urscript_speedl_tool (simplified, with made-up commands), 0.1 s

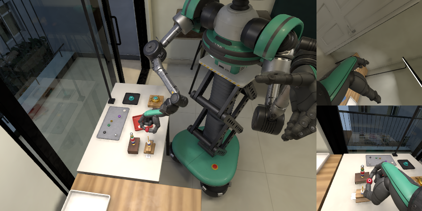R -87 795 594, -27 86 -44, -85 0 53, 7, tips 18 31 106, 18 61 108, 6 44 68, -10 41 61, -22 40 55. L 216 300 282, -93 -6 -36, -33 -31 89, 96, tips 15 12 123, 21 -106 124, 4 -106 125, -13 -107 122, -28 -104 102. Camera 912, -3 72 69, 100 4 0

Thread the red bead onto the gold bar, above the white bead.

right: speedl(in_tool([0.004, -0.021, -0.001, 0.00, 0.00, 0.00]), a=5)
right: rq_move(243)
right: set_thumb([0.000, 0.000, 0.000])
right: set_index([0.000, 0.000, 0.000])
right: set_middle([0.000, 0.000, 0.000])
right: set_ring([0.000, 0.000, 0.000])
right: set_little([0.000, 0.000, 0.000])
left: speedl(in_tool([0.000, 0.000, 0.000, 0.00, 0.00, 0.00]), a=5)
left: rq_move(0)
left: set_thumb([0.000, 0.000, 0.000])
left: set_index([0.000, 0.000, 0.000])
left: set_middle([0.000, 0.000, 0.000])
left: set_ring([0.000, 0.000, 0.000])
left: set_little([0.000, 0.000, 0.000])
